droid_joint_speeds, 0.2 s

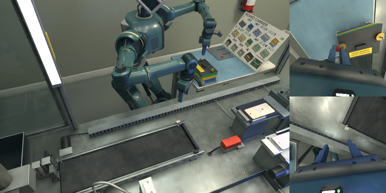R joints 110 69 -100 113 -80 96 51, 401 -323 160, 0 -1 -100, -14 -99 1, 60. L joints 100 54 -97 121 96 -88 -99, 385 205 111, 1 0 -100, 27 -96 0, 13. Torso joints 344. Base. Camera 555 -1099 894, -31 65 -69, 90 43 -1

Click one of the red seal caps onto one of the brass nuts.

[0.00, 0.00, 0.00, 0.00, 0.00, 0.00, 0.00, 0.45, -0.02, -0.21, 0.04, 0.07, 0.01, 0.02, 0.28, 1.00, 0.000, 0.000, 0.000, 0.00]
